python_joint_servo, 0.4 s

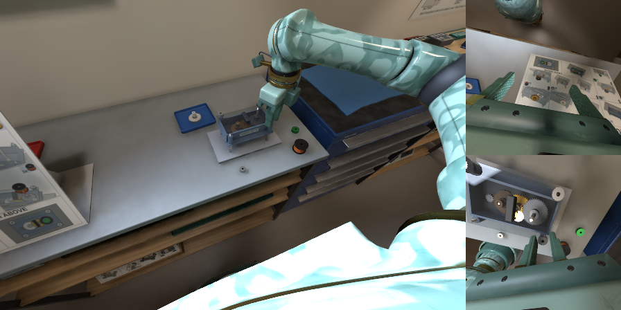R joints 90 56 -76 112 126 -119 -114, 474 -264 924, 0 0 -100, 49 -87 0, 25. L joints 145 69 -106 115 164 -134 97, 402 337 1106, 0 -1 -100, 1 100 -1, 110. Torso joints 256. Base. Head -21 55. Camera 169 -26 1279, 53 -20 -82, -36 -93 0
right.servo_j([1.570, 0.974, -1.327, 1.956, 2.200, -2.073, -1.989])
right.gripper.move(0.025)
left.servo_j([2.522, 1.200, -1.845, 2.005, 2.869, -2.333, 1.685])
left.gripper.move(0.110)
torso.move(0.256)
base.move(0.000, 0.000, 0.000)
head.move(-0.367, 0.963)

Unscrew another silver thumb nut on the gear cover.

right.servo_j([1.723, 0.983, -1.513, 1.957, 2.187, -1.947, -1.075])
left.servo_j([2.524, 1.199, -1.845, 2.005, 2.871, -2.334, 1.686])
